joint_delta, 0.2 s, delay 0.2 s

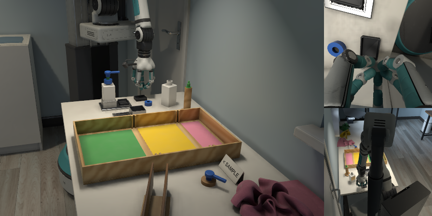R joints 6 34 130 -1 16 -120, 439 -37 57, 0 -1 -100, -43 90 -1, 15, tips 0 -22 143, 11 -4 141, 7 10 141, -7 10 141, -11 -4 141. Torso joints 686. Base. Camera 1546 -939 543, -68 63 -39, 67 74 3

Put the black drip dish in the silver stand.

R495508495512498490499t500501502i505498503m503504503r497504503l495498503
